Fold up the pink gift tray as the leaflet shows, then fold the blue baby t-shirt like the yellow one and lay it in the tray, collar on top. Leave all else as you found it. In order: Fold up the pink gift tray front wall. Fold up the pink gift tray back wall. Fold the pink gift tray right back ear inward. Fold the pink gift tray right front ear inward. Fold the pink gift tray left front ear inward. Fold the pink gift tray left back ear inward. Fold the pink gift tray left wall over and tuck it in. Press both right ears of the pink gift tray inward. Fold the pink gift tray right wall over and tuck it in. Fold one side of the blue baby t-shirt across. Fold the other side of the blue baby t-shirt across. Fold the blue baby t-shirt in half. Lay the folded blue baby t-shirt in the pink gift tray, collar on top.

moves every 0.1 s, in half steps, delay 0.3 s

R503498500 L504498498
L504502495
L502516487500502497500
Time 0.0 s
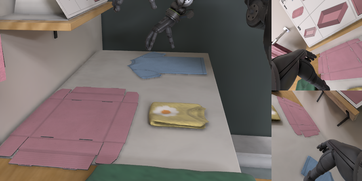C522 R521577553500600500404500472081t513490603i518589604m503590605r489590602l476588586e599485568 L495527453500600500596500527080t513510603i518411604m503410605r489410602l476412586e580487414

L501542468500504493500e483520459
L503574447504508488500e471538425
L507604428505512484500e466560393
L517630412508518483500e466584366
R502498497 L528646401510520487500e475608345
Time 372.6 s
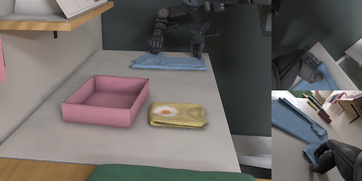C522 R525607648498600495455495411028t512519604i518559605m504559605r489559602l477561591e605547658 L575607624499600496487496401027t513481604i517441605m503441605r489441602l477439592e549523544

R495502486i500495500m500496500r500495500 L499504484t500496500i500505500m500505500r500505500l500505500e489520484
R495502486t500505500i500494500m500496500r500495500l500496500 L499504484i500506500m500505500r500506500l500505500e491518486
R497502488t500506500i500494500m500496500r500495500l500496500 L499504484t500496500i500506500m500505500r500506500l500505500e491520486
R497502488t500506500i500494500m500496501r500495500l500496500 L499504484t500496500i500507500m500505500r500506500l500505500e491522486
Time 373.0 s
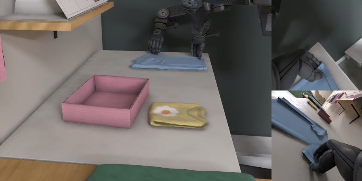C522 R525607646498600495455495411019t512521605i518552606m504554605r489553602l477554591e604547658 L575607623499600496487496401016t512475604i517444606m503448605r489448602l477446592e547525541

Rt500507500i500494500m500496501r500495500l500496500 Lt500496500i500507499m500505499r500506500l500505500e492524487
R497504490t501508499i500494499m500495500r500495500l500496500 L498504489t500496500i500508499m500506499r500506500l500505500
Rt501508500i500494499m500494500r500495500l500496500 Lt500496500i500508499m500505500r500506500l500505500
Rt500507499i500495498m500494499r500495500l500496500 Lt500496500i500506500m500505500r500506499l500505500
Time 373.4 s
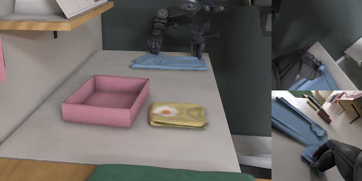C522 R524607645498600495455495411010t512525605i518545606m504548606r489547602l477550591e604548657 L575607621499600496487496401007t512471604i517449606m503453605r489455603l477452592e546528539

Rt500508499m500495500r500494500l500496500 Lt500495500i500507499m500505500l500505500
Rt500510499m500495500l500496500 L501504496t501494500i500508498m500506499
Rt500506499i500499500m500499500l500495500 Lt501496499i500505499m500502499
Rt502521492i499493497m500496497 Lt502480492i499513495m501507496
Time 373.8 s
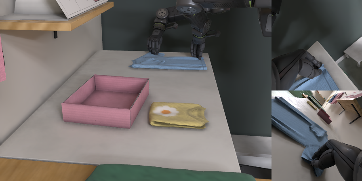C522 R524607644498600495455495411001t512528606i518541605m504542605r489541602l477545591e603548657 L575607621499600496487495401001t512469605i518454607m503457606r489461602l477458592e545529538

Rt504535483i498484493m501491495 Lt505466483i497520491m502511494
Rt506542474i497479488m501488493 Lt507458474i496524487m502514492
R501502498t506540475
Ri498484490
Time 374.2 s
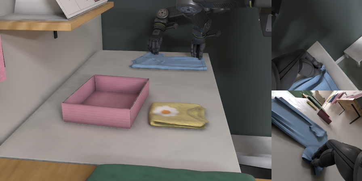C522 R524607644498600495455495411000t512532605i518540605m503542605r489538602l476540592e603548657 L575607621499600495487495401000t512469605i519457606m503458606r489462602l477460592e545529538

Lm502514492
Rm501486493
hold
hold
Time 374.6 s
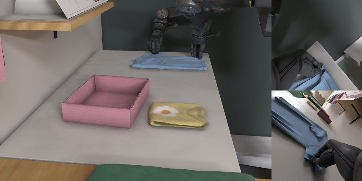C522 R524607644497600495455494411000t511537604i517536603m503544606r489538602l476540591e604548657 L575607621499600495487495401000t512467605i518456606m503458606r489462602l477460592e545529538

hold
R500494493500496500500 L501500496e498514493
R500482490500494500500 L501494496503500500500e494516488
R501470486500490500500 L501490496e492518481
R501460483502490501500t508533478 L502484494504500498500e492516484
R501456478500488500500 L503482492e492516481
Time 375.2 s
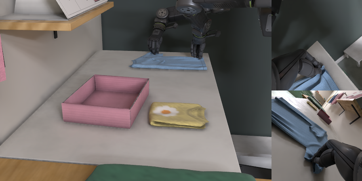C522 R524606644497600495457494410000t510539603i517537603m503546608r489538602l476540591e603547657 L575607621499600495487495401000t512467605i518456606m503458606r489462602l477460592e545530537

R500458477500488500500 L503482490506500499500t506461475e490514480
R498460473500486500500 L502482491e492516481
R497464470501486498500 L498484489506500499500e492516481
R497464465501484498500 L501484488506500499500e491518476
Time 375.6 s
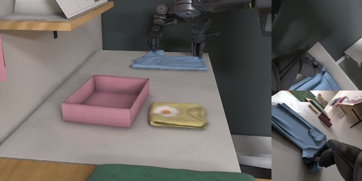C522 R523600641497600495462494407000t510540603i517537604m503546608r489538602l476540591e603545658 L575604620500600498487498401000t512466605i519456606m503458606r489462602l477460592e543533534

R497466460501484498500 L501486486507500500500e491522473
R498468453502482501500e479476491 L501486483508500499500e487524470
R496468449502482501500e474470491 L499486482508500499500e488524466
R494470445502482501500e473470489 L497488478510500497500
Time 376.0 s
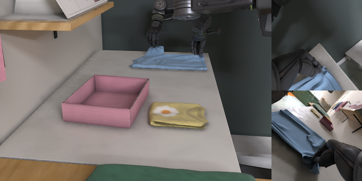C522 R523594636498600495471495405000t510540603i518537604m503546608r489538602l476540591e601542657 L575602619500600501487501401000t512466605i519456606m503458606r489462602l477460592e542536530

R494474442501482498500e468474483 L497490475511500498500
R493482440501480498500e469480479 L499492474511500498500
R493488440501480498500e465478476 L499494474511500498500
R494496442503482500500 L499498474511500498500
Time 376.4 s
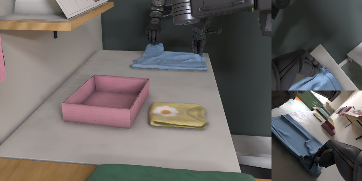C522 R521589628498600496481496402000t510540603i518537604m503546608r489538602l476540591e597537656 L574600616501600506487506401000t512466605i519456606m503458606r489462602l477460592e540539524

R494502442506482499500 L499500474511500498500
R494508442506482499500 L498502476511500498500
R495514444506482499500 L497504475511500498500
R496520446504484501500 L498506476511500498500
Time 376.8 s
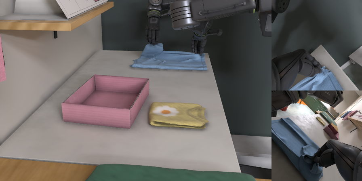C522 R520588618499600498492498400000t511541603i518537604m503546608r489538602l476540591e592535652 L574599612501599513487513402000t512466605i519456606m503458606r489462602l477460592e538542518

R495522451504484501500 L499508479511500498500
R496524456504486501500 L499510482511500498500
R495524461506488499500 L499510484511500498500
R497528465504490501500 L499510484508500499500
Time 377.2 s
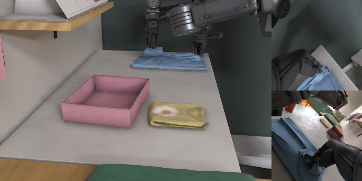C522 R519592609500600501503501400000t511541603i518537604m503546608r489538602l476540591e587536647 L573600608502598520487520403000t512466605i519456606m503458606r489462602l477460592e538546511

R499530469506492502500 L500512487508500499500
R499530474506492502500 L501512488508500499500
R500528477504494501500 L502512491
R499518484
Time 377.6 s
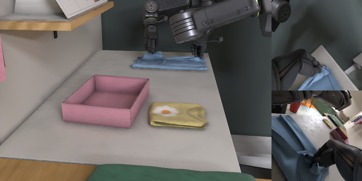C522 R518597603499600504508504400000t511541603i518537604m503546608r489538602l476540591e584538643 L573602606503597525487525404000t512466605i519456606m503458606r489462602l477460592e538550506

L501504496503500500500
hold
hold
hold
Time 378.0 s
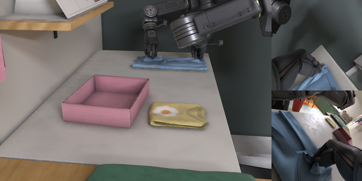C522 R517600601499600505511505401000t511541603i518537604m503546608r489538602l476540591e582540640 L573604606503596527487528405000t512466605i519456606m503458606r489462602l477460592e539553504

hold
hold
L503500500
hold
L502500501
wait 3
R502502497 L503500502
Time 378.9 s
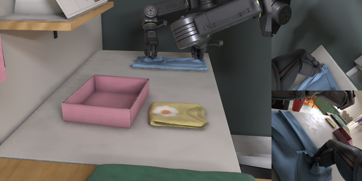C522 R517600601499600505511505401000t511541603i518537604m503546608r489538602l476540591e582540640 L573604606504596528487528405000t512466605i519456606m503458606r489462602l477460592e539553504

R502504497 L504500508
R502506497 L504502511
R502506497 L503502512
L503502510
hold
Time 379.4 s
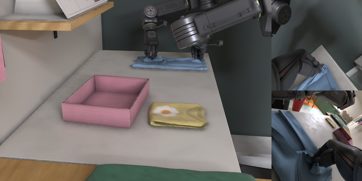C522 R518601601499600505511505401000t511541603i518537604m503546608r489538602l476540591e582540640 L573604607504596528487528405000t512466605i519456606m503458606r489462602l477460592e540553505

hold
R501498498
hold
hold
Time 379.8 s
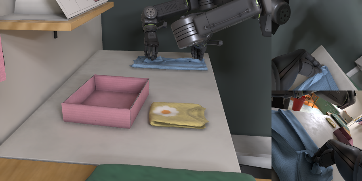C522 R518601601499600505511505401000t511541603i518537604m503546608r489538602l476540591e582541640 L573604608504596528487528405000t512466605i519456606m503458606r489462602l477460592e540553507

R501498496498498499500t507527482i498486492m501486492r500502500l500502501 L502500494497500500500t505465479i497522489m502511493r500498501l499498500
R500498490497498500500t504510494i500501500m500497496r500507500l498509501 L500500490494500501500t503484491i499505497m501500497r500490501l498493501
R500500487496500499500t503487501i500516502m501509497r499515500l499518501 L498500486492500501500t501507499i499491500m501490499r499482501l499484501
R499500484493500500500t503476503i501521502m501514499r500517500l500518500 L498498483490500503500t500516500i499486500m501486500r500479501l501480500
R499500484493500500500t503473503i501517501m501514499r500512500l501511500e491500488 L498498483488500503500t500519501i499483499m501486499r501487500e490468507
R498498483493500500500t501484502i500511500m500508500r501509500l501506499 L498498483486500502500t500514501i500490499m500489500r501493499l501493499
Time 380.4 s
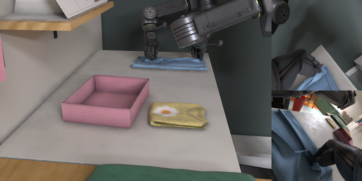C522 R517601600500600503511503401000t510539601i518543604m503549605r489547602l475552593e582541639 L573605607503597525487525404002t513466603i518451606m503452605r489450603l475450593e539552507

R496498482493500500500t500495501r501505500l501503499 L498498483483500502500t500505500i500497499m500495500l500498499
R496500482493500500500 L497500480480500503500t500500501
R496500482493500500500t500501500r500502500 L497498480478500503500t500499500l500499500
R496500482493500500500 L496498479478500503500t500499500i500501500
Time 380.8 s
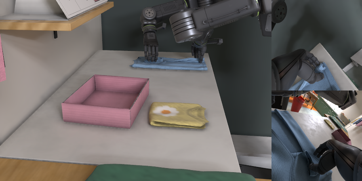C522 R516601597500600499511499401029t513518605i518559605m503560605r490559602l476561592e581541638 L573604604502599517487517402030t513482604i518439605m503440605r489440602l477439592e538548508

R496500479493500500500 L496498479478500503500
R496500479493500500500 L496498479478500503500
R494500478 L497496478480498503500
R495498476497502500500 L497496475480498503500
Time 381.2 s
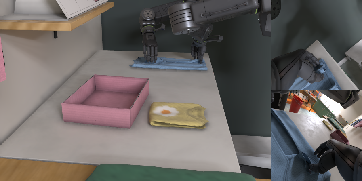C522 R515602594501600495511495401028t513519605i518559605m503560605r489560602l477561592e580543635 L572605600500600504487504401028t513481605i518440605m503440605r489440602l477438592e536541511

R494496475497502500500 L497494475480498503500
R494496478497504500500 L497494478483498502500
R493494480 L496490479486498502500
R495492481499504502500 L496488482492496501500e495478496
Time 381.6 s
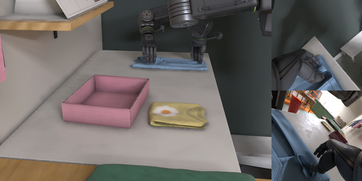C522 R514602590501600492510492401028t513519605i518559605m503560605r489560602l477561592e579543633 L571604596499600493488493401028t513481604i518440605m503440605r489439602l477438592e536537512

R496486482500504500500 L493484482e494478491
R497482485500506500500 L495482484500496500500
R497480488500506500500 L494480485500496500500
R497478490500506500500 L494478485500494500500
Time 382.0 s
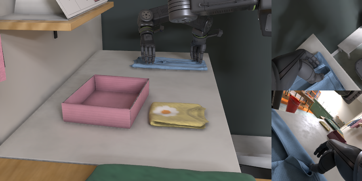C522 R513601587501600492509492401028t513519605i518559605m503560605r489560602l477561592e578543632 L570602593498599488490488401028t513481604i518440605m503440605r489439602l477438592e535533512

R499478494500506500500 L494478488503494500500
R500478497500506500500 L493480490504494501500
R501480498500508500500 L492480491506494499500
R500480500500508500500 L493480492
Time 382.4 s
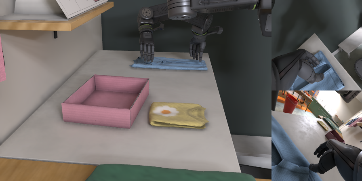C522 R512597586500600492505492400028t513519605i518559605m503560605r489560602l477561592e578542632 L568599591499599489493489401028t513481604i518440605m503440605r489439602l477438592e534531509

R502480501499508502500 L493480492506496499500
R502480504500508500500 L492482494504496501500
R503482502500506500500 L494482495504496501500
R503482502500506500500 L494484495504496501500
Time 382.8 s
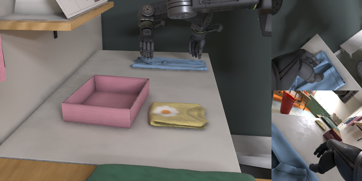C522 R512594586500600491500491400028t513519605i518559605m503560605r489560602l477561592e579541634 L567596590500600492496492400028t513481604i518440605m503440605r489439602l477438592e534530506

R502484504500506500500 L495484496504496501500
R502484504 L494486498503496500500
R503488502500504500500 L497490498
Re499492502
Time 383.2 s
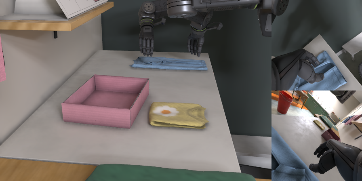C522 R512591587500600492497492400028t513519605i518559605m503560605r489560602l477561592e580539636 L566593590499600494498494400028t513481604i518440605m503440605r489439602l477438592e533529503

hold
hold
hold
hold
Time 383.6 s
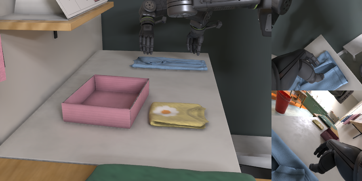C522 R512590587499600492495492400028t513519605i518559605m503560605r489560602l477561592e580538637 L565592589500600495499495400028t513481604i518440605m503440605r489439602l477438592e533528503

R503498510500506500500 L493496492503494500500
R503496520500512500500 L485494483503488500500
R503494530502518501500 L475490476503484500500
R503492532502520501500 L471490473503480500500
R501492536503522500500 L465490471503478502500
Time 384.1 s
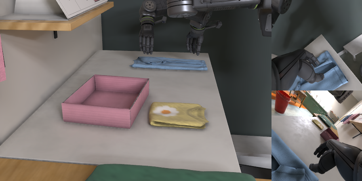C522 R512590588499600492492492401028t513519605i518559605m503560605r489560602l477561592e581538639 L564592588500600496502496400028t513481604i518440605m503440605r489439602l477438592e533529501

R501494536501524498500 L463490469503478502500
R499494537501526498500 L459490471503476502500
R501496538503526500500 L457492474503476500500e500492460
R499496542503528500500 L454492478504474501500
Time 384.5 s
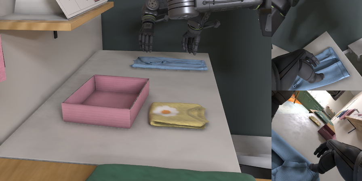C522 R512589595499600493478493403028t513519605i518559605m503560605r489560602l477561592e584537643 L557590583500600498515498401028t513481604i518440605m503440605r489439602l477438592e533529494

R497496540503530500500e517486523 L452494481504474501500
R495496539502530501500 L447496484502472501500
R495496539503530500500 L443498489500474500500
R493498540503532500500 L438500493500474500500
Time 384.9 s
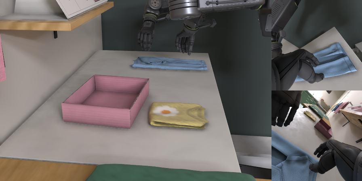C522 R511589601498600494465494407028t513519605i518559605m503560605r489560602l477561592e588536648 L550589580500600500528500404028t513481604i518440605m503440605r489439602l477438592e533529488

R493500540504532498500 L434500498498474499500
R489502542505532496500 L428502498498474499500
R489504542504532495500 L427502500497474500500
R486506542505532496500 L424502500497474500500
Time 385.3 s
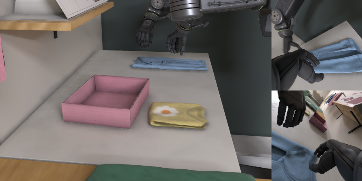C522 R510589608497600496448496414028t513519605i518559605m503560605r489560602l477561592e591534652 L540589579501600500542499409028t513481604i518440605m503440605r489439602l477438592e534529485

R485506539505534496500 L425502503497474500500e498496516
R483506535505534496500 L425504503500474500500e498496516
R483508529505532496500 L428504505500474500500
R481508521505532496500 L431504505501476498500
